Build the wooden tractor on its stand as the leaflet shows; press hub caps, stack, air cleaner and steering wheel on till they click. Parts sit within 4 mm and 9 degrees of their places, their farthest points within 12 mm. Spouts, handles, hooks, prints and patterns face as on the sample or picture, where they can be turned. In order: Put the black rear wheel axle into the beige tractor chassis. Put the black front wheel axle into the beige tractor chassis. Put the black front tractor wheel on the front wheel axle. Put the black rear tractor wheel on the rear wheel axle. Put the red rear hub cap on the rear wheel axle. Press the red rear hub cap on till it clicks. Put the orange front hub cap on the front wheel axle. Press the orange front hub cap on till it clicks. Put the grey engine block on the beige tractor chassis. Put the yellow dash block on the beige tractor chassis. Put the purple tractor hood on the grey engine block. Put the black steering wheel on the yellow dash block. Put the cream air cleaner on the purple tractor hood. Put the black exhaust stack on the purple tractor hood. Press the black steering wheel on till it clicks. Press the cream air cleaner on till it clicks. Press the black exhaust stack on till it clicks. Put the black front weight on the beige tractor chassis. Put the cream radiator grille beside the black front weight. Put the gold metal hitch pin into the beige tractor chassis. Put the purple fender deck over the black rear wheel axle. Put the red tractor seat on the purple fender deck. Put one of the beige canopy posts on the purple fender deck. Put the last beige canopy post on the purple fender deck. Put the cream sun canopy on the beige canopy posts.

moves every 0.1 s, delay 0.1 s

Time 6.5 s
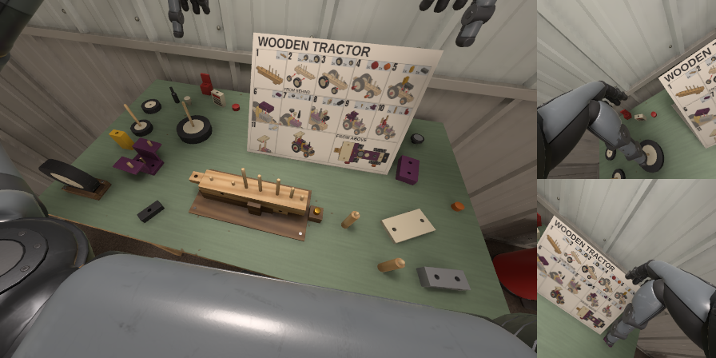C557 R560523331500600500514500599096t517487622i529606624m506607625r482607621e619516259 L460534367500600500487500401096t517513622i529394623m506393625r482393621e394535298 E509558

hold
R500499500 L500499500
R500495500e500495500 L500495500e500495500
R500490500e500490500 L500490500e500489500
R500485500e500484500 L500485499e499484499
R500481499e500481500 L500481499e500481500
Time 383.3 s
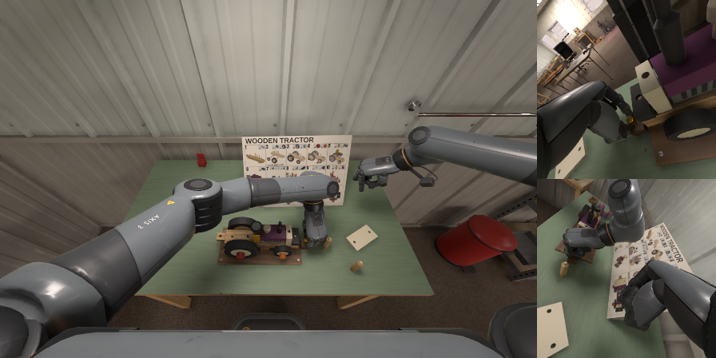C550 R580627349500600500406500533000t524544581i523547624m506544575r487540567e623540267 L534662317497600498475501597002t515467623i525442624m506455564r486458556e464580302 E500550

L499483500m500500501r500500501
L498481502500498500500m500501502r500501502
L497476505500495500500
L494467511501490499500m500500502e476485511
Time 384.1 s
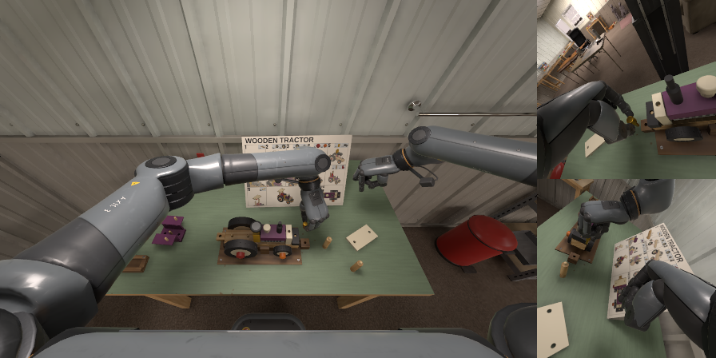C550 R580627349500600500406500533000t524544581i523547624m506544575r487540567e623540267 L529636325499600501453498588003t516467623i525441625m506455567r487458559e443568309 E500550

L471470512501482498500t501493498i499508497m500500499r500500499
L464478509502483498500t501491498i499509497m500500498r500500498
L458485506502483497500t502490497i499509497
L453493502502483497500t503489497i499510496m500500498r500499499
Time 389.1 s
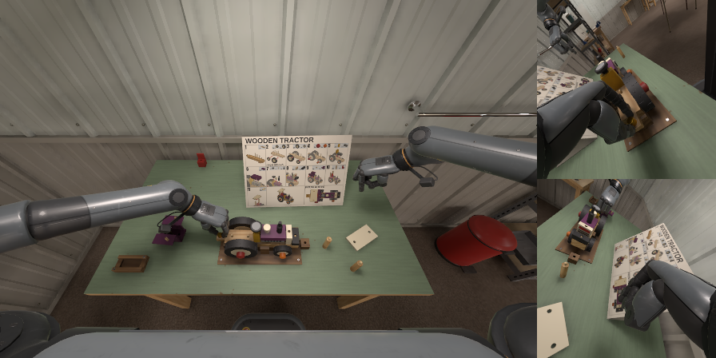C550 R580627349500600500406500533000t524544581i523547624m506544575r487540567e623540267 L457652319503600494400503501005t515470624i525441625m506455564r486457557e380561269 E500550

Lt501504499i501494500
L500501500t501504499i501493500
L500499500t500501500i501493501
L500496499t500499500
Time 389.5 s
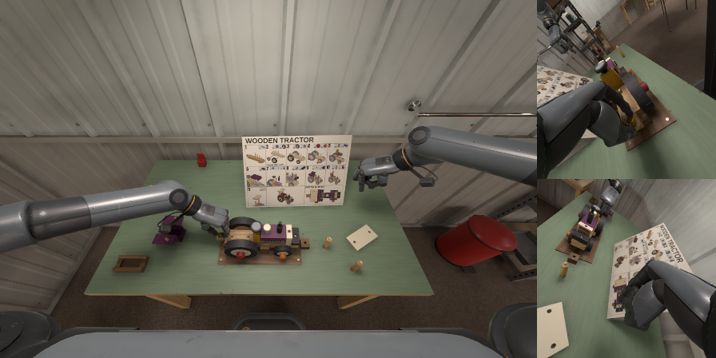C550 R580627349500600500406500533000t524544581i523547624m506544575r487540567e623540267 L457653319503600494400503501010t516473623i525438624m506455564r486457557e380561269 E500550

L500489499i500498501
L500481500t500499500i500501500m500501505r500502504
L500478500m500501507r500502506
L500478500t501500501i500501500m500501507r500502507
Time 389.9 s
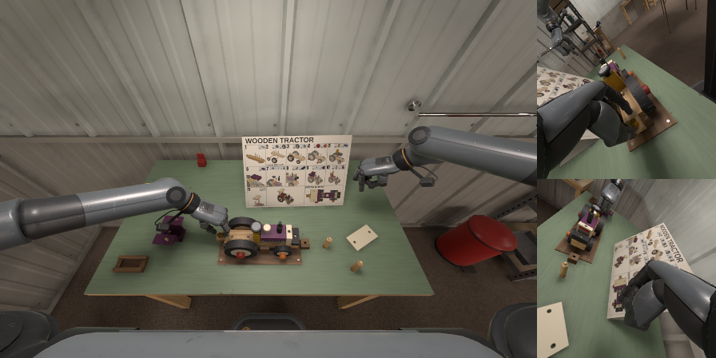C550 R580627349500600500406500533000t524544581i523547624m506544575r487540567e623540267 L457648318503600494400503501011t516472623i525434625m506456565r487458558e379558268 E500550

L500481500m500500506r500501505
L500485500r500500504
L500489500
L500493500
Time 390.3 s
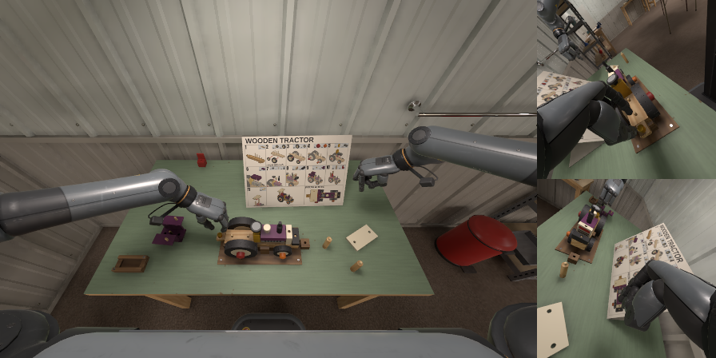C550 R580627349500600500406500533000t524544581i523547624m506544575r487540567e623540267 L457639318503600494400503501010t517472624i525435625m506457574r487460566e378553266 E500550

Lm500500501
hold
hold
Lt500501500i500498501m500500501
Lt500510501i501488502m500499511
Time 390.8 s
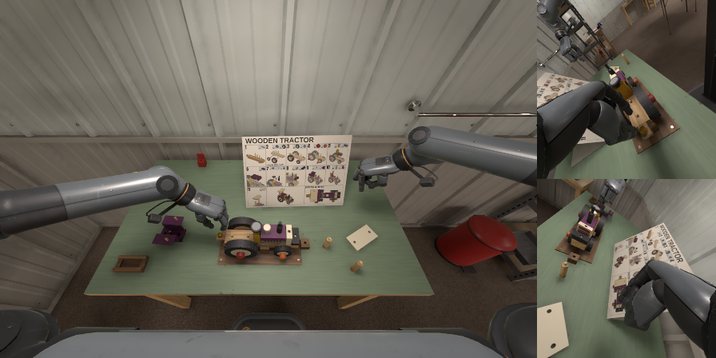C550 R580627349500600500406500533000t524544581i523547624m506544575r487540567e623540267 L457638319503600494400503501010t517472624i525434625m506457575r487460566e378553266 E500550

Lt500524501i502477502m500485534
Lt500533499i503467499m500462545
Lt500530497i502475497m500443534
Li502484496m500458515
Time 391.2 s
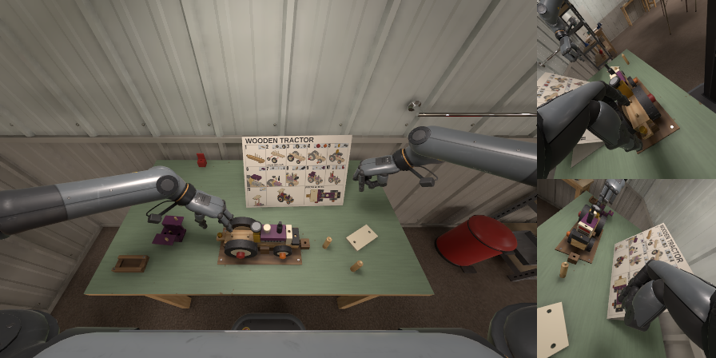C550 R580627349500600500406500533000t524544581i523547624m506544575r487540567e623540267 L457638319503600494400503501066t517500625i528404626m506431619r487460566e378553266 E500550

Lm500474501
Lm500489499
hold
L499500500500501500500t500495501i499507501m500507500
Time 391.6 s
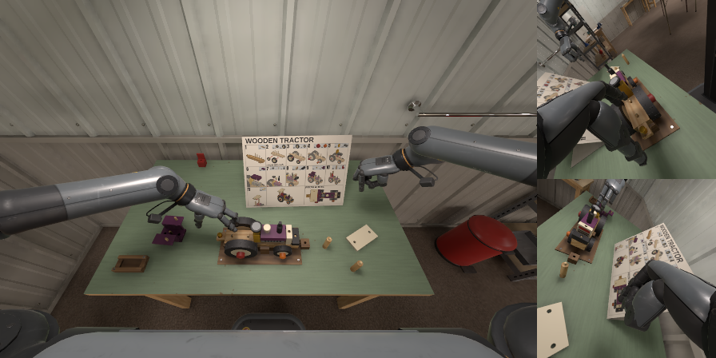C550 R580627349500600500406500533000t524544581i523547624m506544575r487540567e623540267 L457638319503600494400503501096t517513622i529394623m506394625r487460566e378553266 E500550

L496501499500503500500t500490502i499512501m500512500
L491502499500507500500t500485502i499511501m500512500
L486503500500512500500t500486501i499508499m500512500
L483503500500516500500t500490500i499508499m500512500
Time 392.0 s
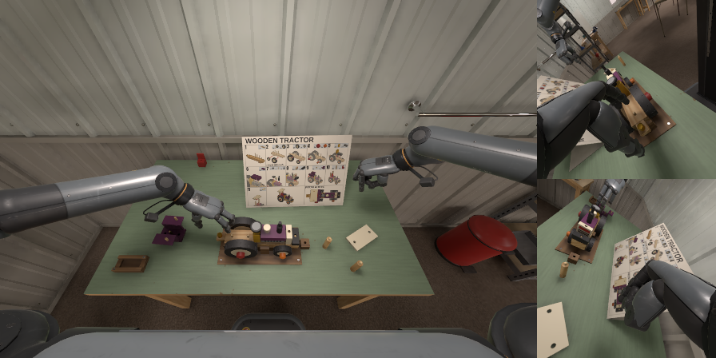C550 R580627349500600500406500533000t524544581i523547624m506544575r487540567e623540267 L454639318502600494401503511073t517498624i528408625m506409625r487460566e378554266 E500550

L481504499500518500500t500491500i499509500m500510500
L481505499501518500500t500497500i500504500m500505500
L481505500501518501500t500498500i500504500m500502500
L480505499500518501500t500498500i500503500e503500507
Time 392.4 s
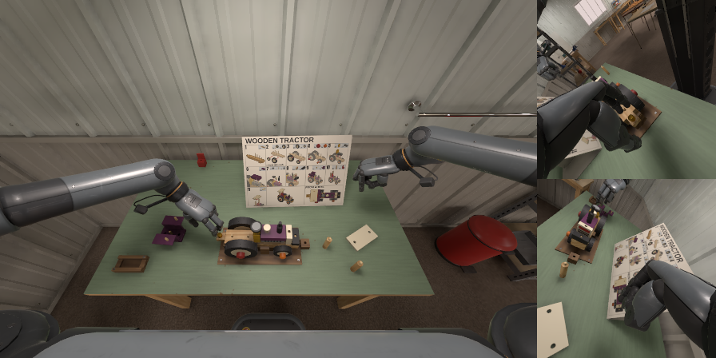C550 R580627349500600500406500533000t524544581i523547624m506544575r487540567e623540267 L447641318501600494406503534058t517491624i527416625m506418625r487460566e379555267 E500550

L480505499500518501500
L480504500501518501500t500502500i500500499m500501500
L481504499501518500500t500497500i500502500m500503500r500500499
L481504499500518500500t500500499i500501500m500501500r500500501
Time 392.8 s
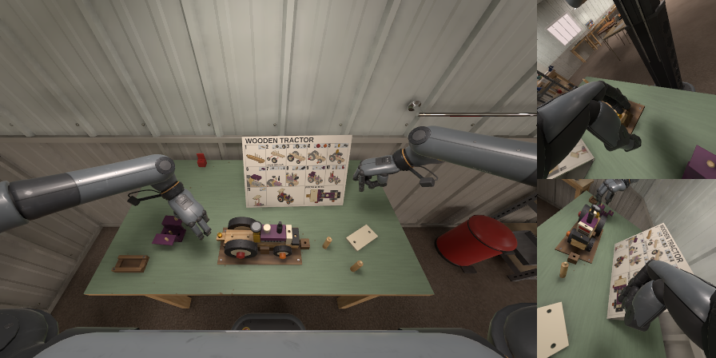C550 R580627349500600500406500533000t524544581i523547624m506544575r487540567e623540267 L437643317499600495421502561055t517490624i527418624m506419625r487460566e380556270 E500550

L480505499500518501500r500500501
L480505500501518501500t500499500m500499500
L480505499501518500500
L480505499500517500500
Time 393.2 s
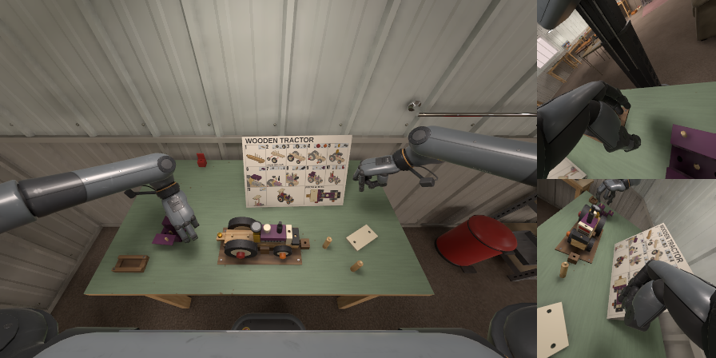C550 R580627349500600500406500533000t524544581i523547624m506544575r487540567e623540267 L428645317498600497440501580053t517488624i527419625m506419625r487460567e381558272 E500550

L480505498500518501500
L480505499501518501500
L480504499501518500500
L481504499501518500500
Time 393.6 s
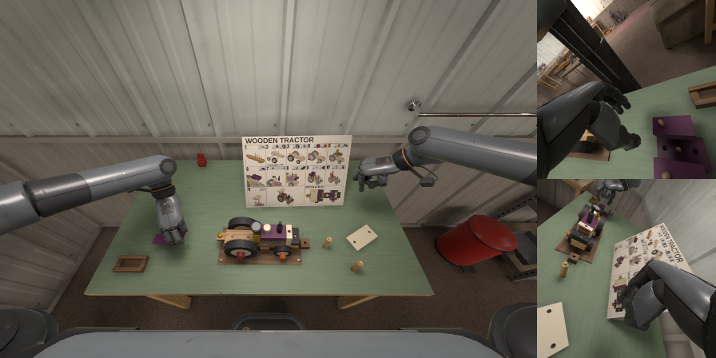C550 R580627349500600500406500533000t524544581i523547624m506544575r487540567e623540267 L421647317497600498460501592052t517488624i527419625m506419625r487460567e382559272 E500550

L481505499501518500500
L480505499500518500500
L480505499500518501500e500497501
L482504499501516501500
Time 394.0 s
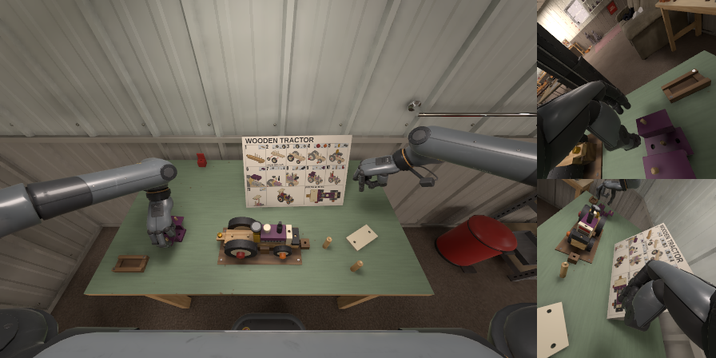C550 R580627349500600500406500533000t524544581i523547624m506544575r487540567e623540267 L412649316497600499486500599052t517488624i527419625m506419625r487460567e382559272 E500550

L484503499501514500500
L487503499500511500500
L492502499500507500500
L496501500500504500500
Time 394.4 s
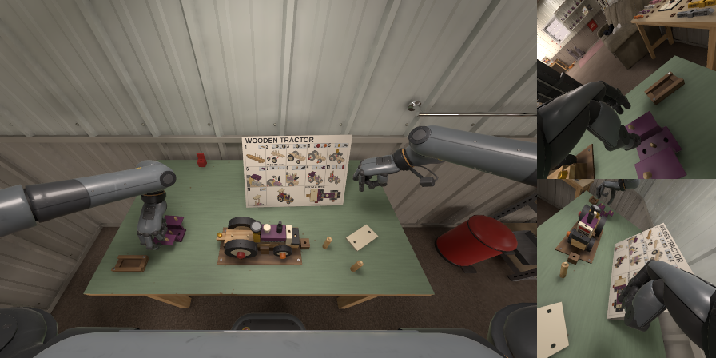C550 R580627349500600500406500533000t524544581i523547624m506544575r487540567e623540267 L406650316497600501506500600052t517488624i527419625m506419625r487460567e381558272 E500550

hold
hold
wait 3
L500502499
L500504499501500500500
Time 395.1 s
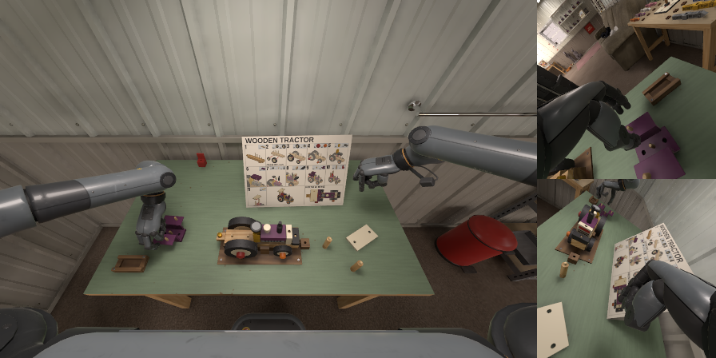C550 R580627349500600500406500533000t524544581i523547624m506544575r487540567e623540267 L405650316497600501507500600052t517488624i527419625m506419625r487460567e381558272 E500550

L499507500
L499509500t500498500i500502500m500503500
L500513500t500497500m500502500r500500499
L500515500t500491499i500504500m500504499r500500497
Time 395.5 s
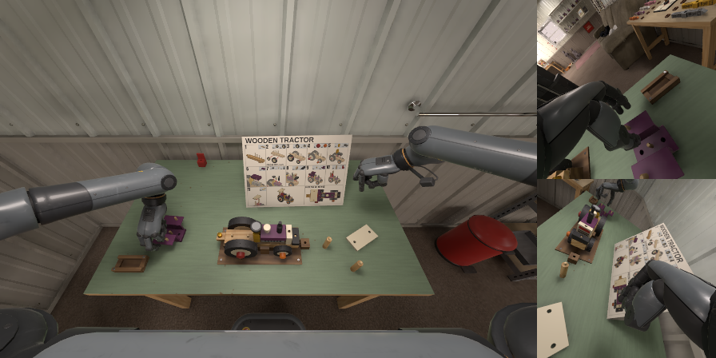C550 R580627349500600500406500533000t524544581i523547624m506544575r487540567e623540267 L405653316497600501508499600051t517487624i527420625m506420625r487460567e382559272 E500550

L500515500t500498500i500501500m500501500r500500499
L500514500r500500501
L499510500
L500506500
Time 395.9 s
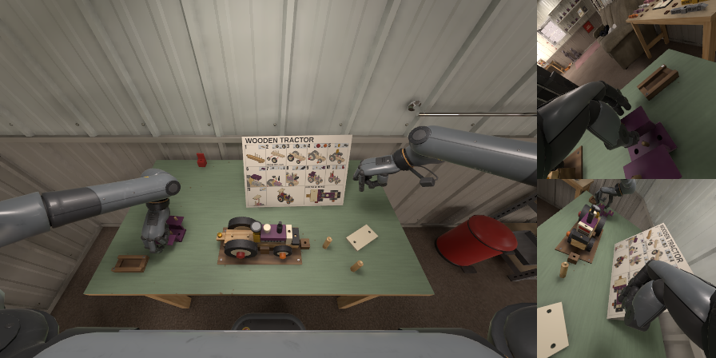C550 R580627349500600500406500533000t524544581i523547624m506544575r487540567e623540267 L405659316497600501508499600045t517483624i526422625m506422625r487460566e383563273 E500550

Lt500501500
hold
Lt500497500i500503500m500503500
L500500500t500491500i499509500m500509500
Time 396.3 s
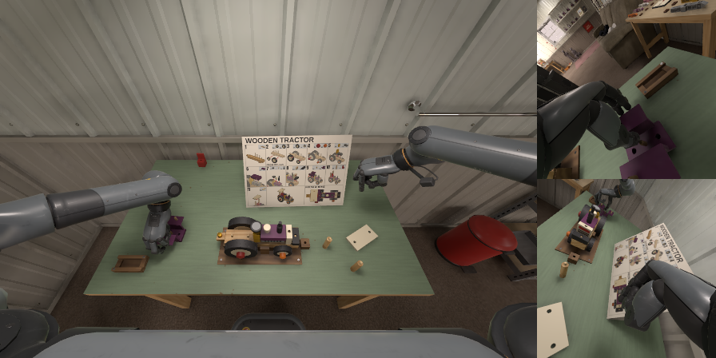C550 R580627349500600500406500533000t524544581i523547624m506544575r487540567e623540267 L405661316497600501508499600046t517484624i526422625m506422625r487459567e383564273 E500550

Lt500498500i500501500m500501500
Lt500493499i500503500m500504499r500500499
Lt500501500i500505500m500501500r500501500
Lt500501500m500501500
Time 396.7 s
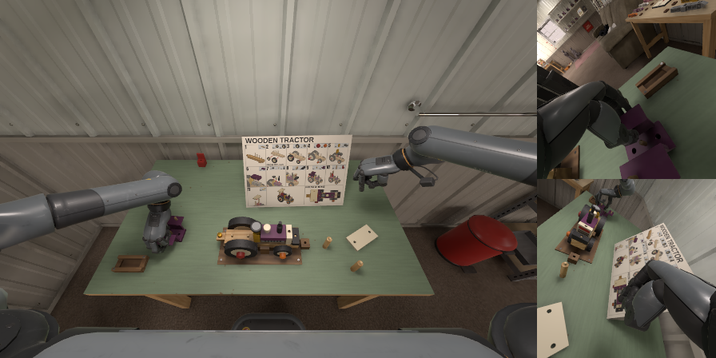C550 R580627349500600500406500533000t524544581i523547624m506544575r487540567e623540267 L405661316497600501508499600037t517479624i526426625m506426625r487459567e383564273 E500550

Lt500497500i500501500m500501500
Lt501488498i500502499m500504499r500499498
Lt501481496i500505498m500507498r500500497
Li499508498m500508498r500500497
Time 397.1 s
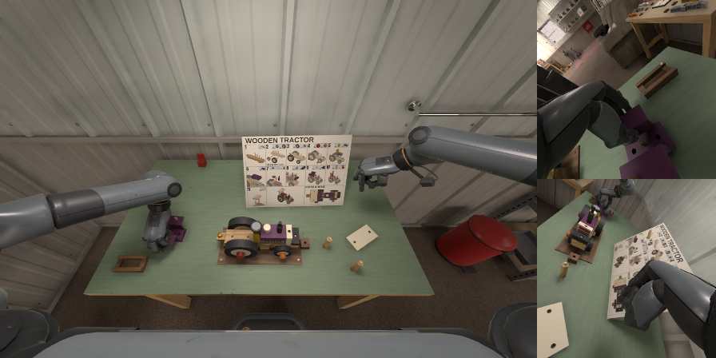C550 R580627349500600500406500533000t524544581i523547624m506544575r487540567e623540267 L405661316497600501508499600034t517478624i526428625m506428625r487460566e383564273 E500550

Lt501483496i499510498m500509497r500500497
Lr500500497
Lt502483496r500500497
Lr500500497
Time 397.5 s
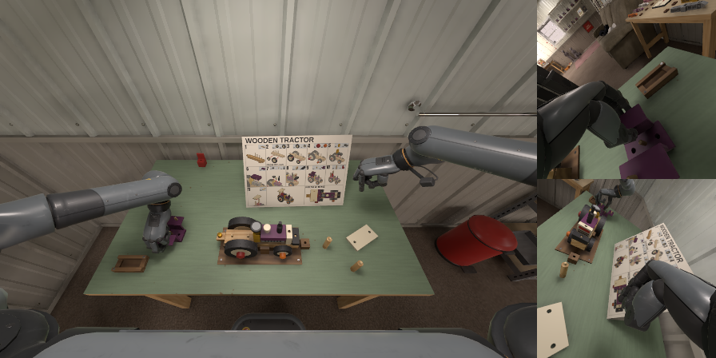C550 R580627349500600500406500533000t524544581i523547624m506544575r487540567e623540267 L405661316497600501508499600032t516477623i526429625m506428624r487460562e383564273 E500550

hold
Lr500499497
hold
hold
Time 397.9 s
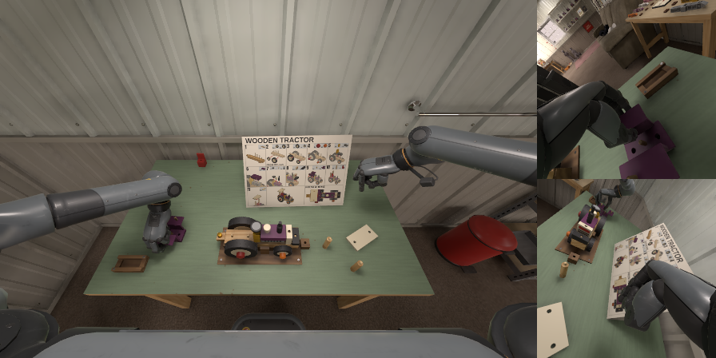C550 R580627349500600500406500533000t524544581i523547624m506544575r487540567e623540267 L405661316497600501508499600032t517477624i526429625m506428624r487460559e383564273 E500550

L500498499r500499499
L500495499
L500491500
L501488501501498500500
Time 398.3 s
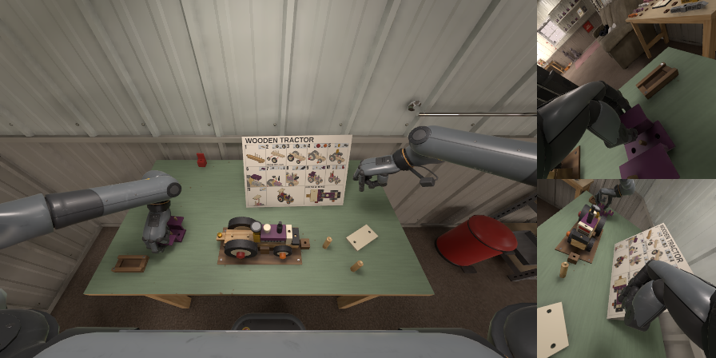C550 R580627349500600500406500533000t524544581i523547624m506544575r487540567e623540267 L405660315497600501508499600032t517477624i526429625m506429624r487458557e383563273 E500550

L505486501500493500500
L509485501500488500500
L512486501500484500500
L513486502500482500500
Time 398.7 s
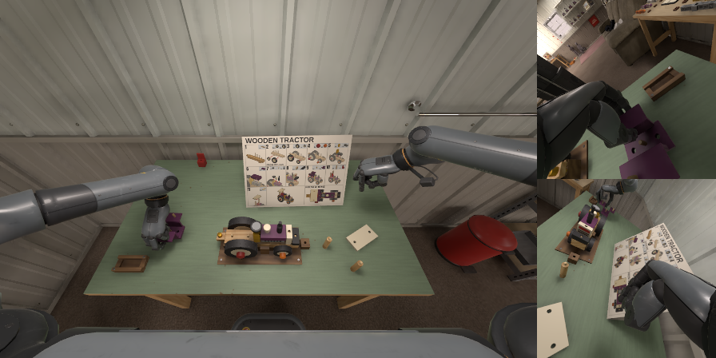C550 R580627349500600500406500533000t524544581i523547624m506544575r487540567e623540267 L408654316496600501495498600032t517477624i526429625m506429624r487458557e382560272 E500550

L513487502499481500500
L513486502500481499500
L513487502500482499500e498491499
L514486502500482500500
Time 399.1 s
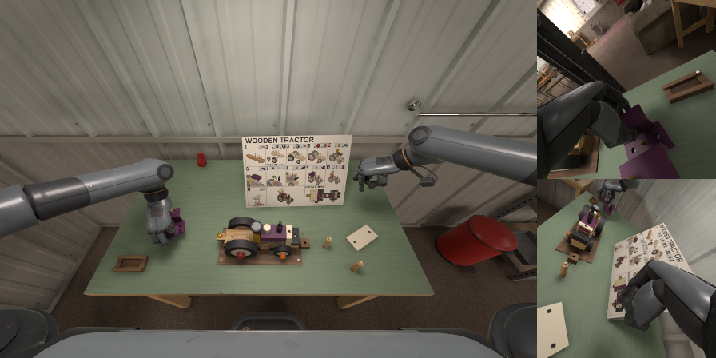C550 R580627349500600500406500533000t524544581i523547624m506544575r487540567e623540267 L413649317496600500471499596032t517477624i526429625m506429624r487458557e381559271 E500550

L514486502500481500500
L513487502500481499500
L513487501500481499500
L513486501500481500500
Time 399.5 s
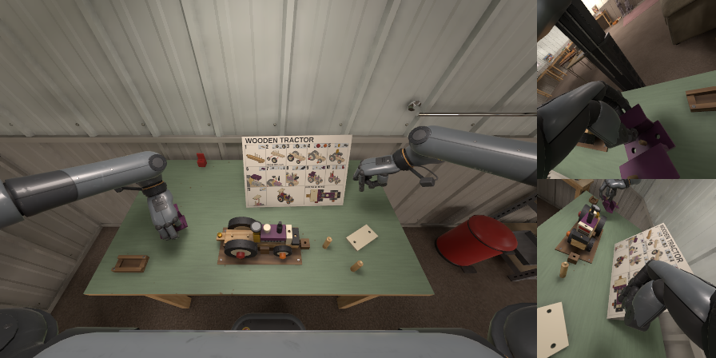C550 R580627349500600500406500533000t524544581i523547624m506544575r487540567e623540267 L418643318497600500446499584032t517477624i526429625m506429624r487458557e380555270 E500550

L514486502500482500500
L514486502500482499500
L513487502500481499500
L513487502500481500500
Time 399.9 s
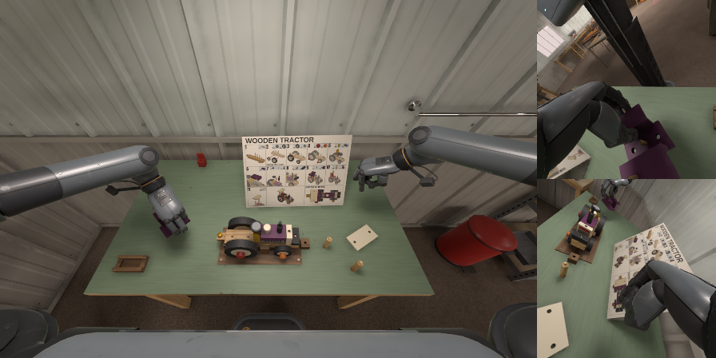C550 R580627349500600500406500533000t524544581i523547624m506544575r487540567e623540267 L425637319497600499422499563032t517477624i526429625m506429624r487458557e378550265 E500550

L513486501500481500500
L513486502500482499500
L513487502500482499500
L514487501500481500500
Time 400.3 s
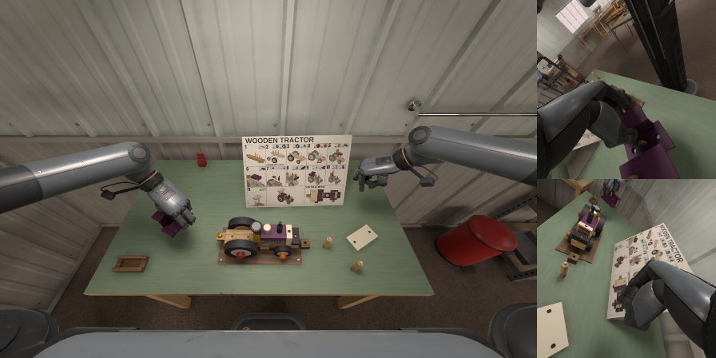C550 R580627349500600500406500533000t524544581i523547624m506544575r487540567e623540267 L430632320498600498409499542032t517477624i526429625m506429624r487458557e377547262 E500550

L514487501500481500500
L513488502500481500500
L513491502500481500500
L514494501500482500500
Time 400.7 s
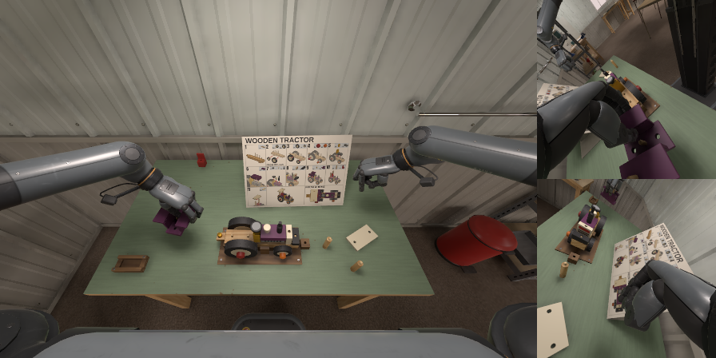C550 R580627349500600500406500533000t524544581i523547624m506544575r487540567e623540267 L437626321498600497401499511032t517477624i526429625m506429624r487458557e375542257 E500550

L513496501501482499500
L513498502501481499500
L513500502500481500500
L514501501500482500500
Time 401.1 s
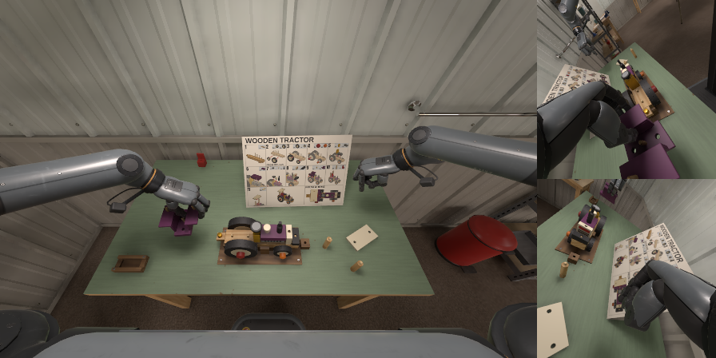C550 R580627349500600500406500533000t524544581i523547624m506544575r487540567e623540267 L442625322500600498401499487032t517477624i526429625m506429624r487458557e375539255 E500550

L514502501500481500500
L513502502500481500500
L513502502500481500500
L514502501500481500500
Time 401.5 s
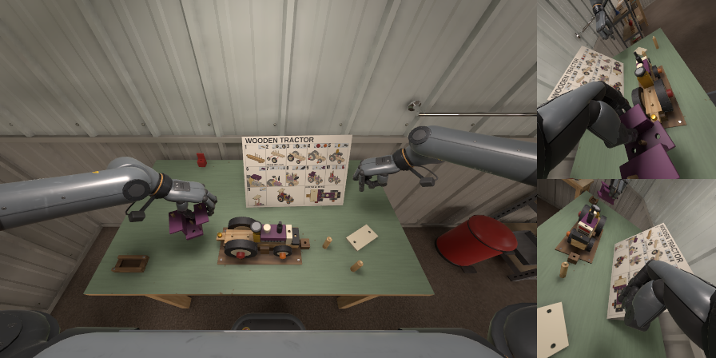C550 R580627349500600500406500533000t524544581i523547624m506544575r487540567e623540267 L447625323500600497408499460032t517477624i526429625m506429624r487458557e375539253 E500550

L514501501501481500500
L514501502501481500500e499510501
L514501502500481500500t503482496m500508498r500499500e500513504
L514502502500481500500
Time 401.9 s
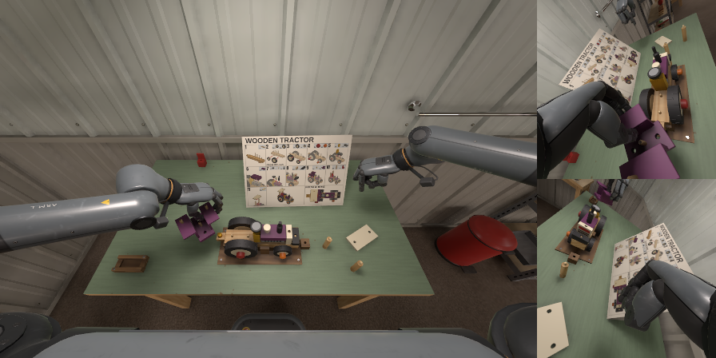C550 R580627349500600500406500533000t524544581i523547624m506544575r487540567e623540267 L454627323500600498425499434032t517477624i526429625m506429624r487458557e374544254 E500550

L513502503501481500500
L513501503501481500500
L513501502501481500500
L514501502500481500500
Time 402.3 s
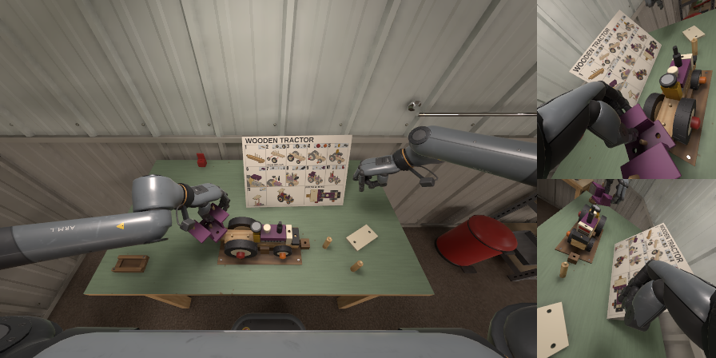C550 R580627349500600500406500533000t524544581i523547624m506544575r487540567e623540267 L459627324501600498444499417032t518477624i526429625m506429624r486457557e375552255 E500550

L514501502500481500500
L514502502500481500500
L513502502500481500500
L513502502500482500500
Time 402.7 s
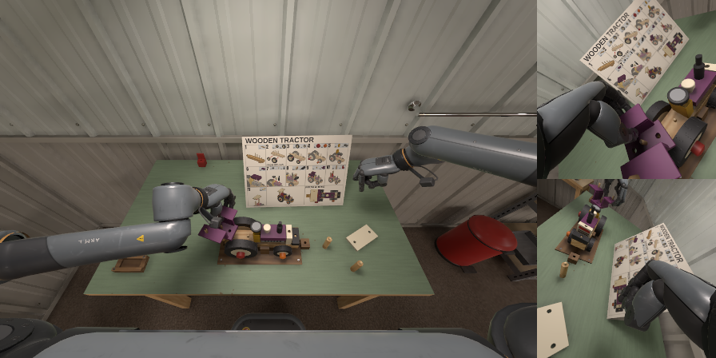C550 R580627349500600500406500533000t524544581i523547624m506544575r487540567e623540267 L465628325501600499469499405032t518477624i526429625m506429624r486457557e378564260 E500550

L512501501500484501500
L511501501500486501500
L507501501500490500500
L504501500500494500500
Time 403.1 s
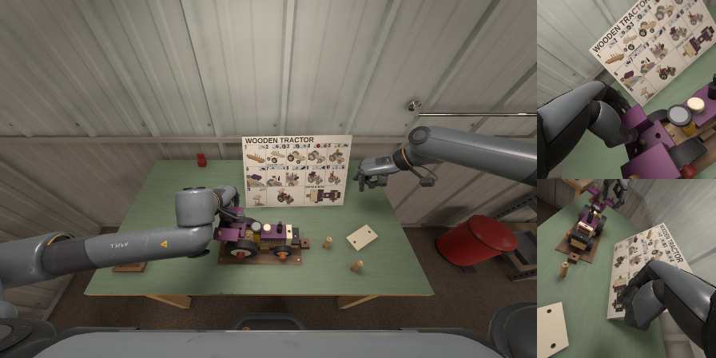C550 R580627349500600500406500533000t524544581i523547624m506544575r487540567e623540267 L470629326501600499493499400032t518477624i526429625m506429624r486457557e384576266 E500550

L502500500500497500500
hold
hold
hold
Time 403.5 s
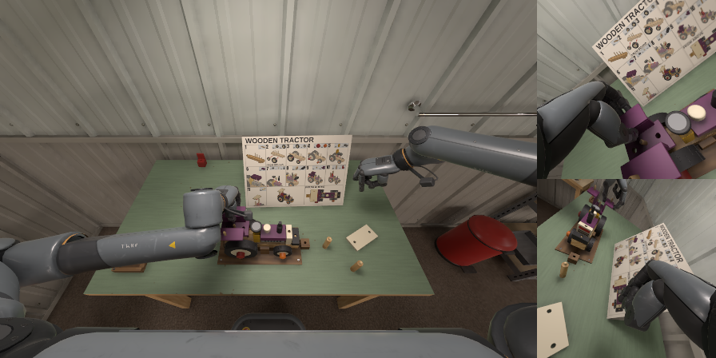C550 R580627349500600500406500533000t524544581i523547624m506544575r487540567e623540267 L471629326502600500499500400032t518477624i526429625m506429624r486457557e386579268 E500550

hold
L500501499
L500502499499501501500t501482495
L500504500
L500506501499501501500
L500508500499501501500e501499502
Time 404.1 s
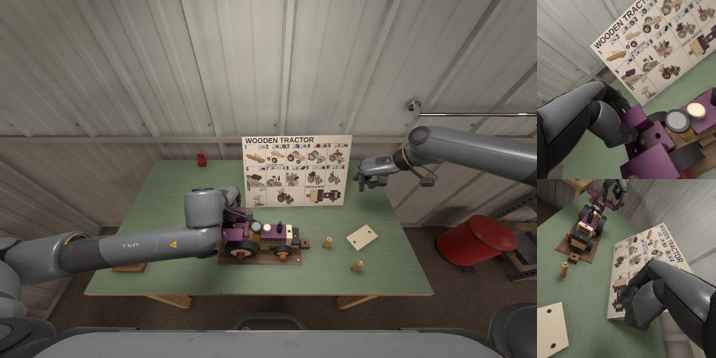C550 R580627349500600500406500533000t524544581i523547624m506544575r487540567e623540267 L471631326500600498498498400032t517477623i526429625m506429624r486457557e386579268 E500550

L501509499
L504511500
L507514499
L507514500
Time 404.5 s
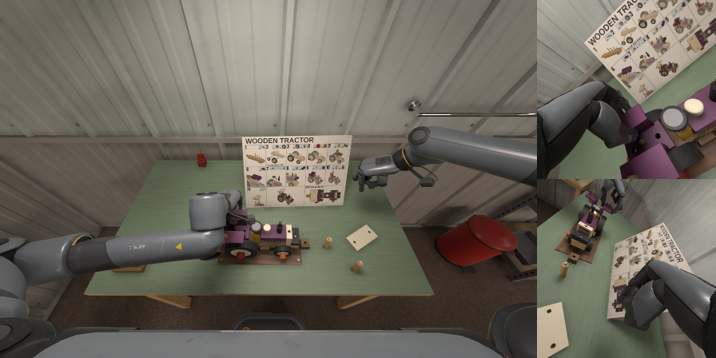C550 R580627349500600500406500533000t524544581i523547624m506544575r487540567e623540267 L473635326500600498498498400032t517477623i526429625m506429624r486457557e387581268 E500550

L505512500
L502510499
L500508500
L500507500
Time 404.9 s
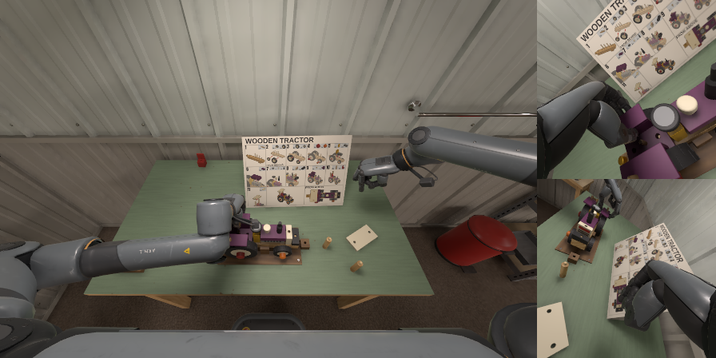C550 R580627349500600500406500533000t524544581i523547624m506544575r487540567e623540267 L474640326500600498498498400032t517477623i526429625m506429624r486457557e389584269 E500550

L500506500
L500505500
L500504499
hold
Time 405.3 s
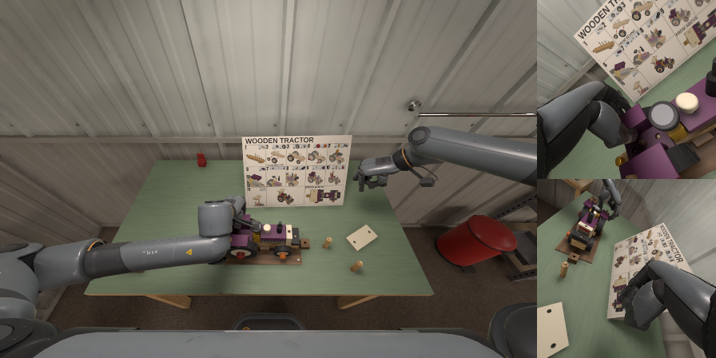C550 R580627349500600500406500533000t524544581i523547624m506544575r487540567e623540267 L474642327500600498498498400032t517477623i526428625m506428625r486457557e390585268 E500550

hold
hold
hold
hold
R500500496 Lt501491498i500505499m500504499
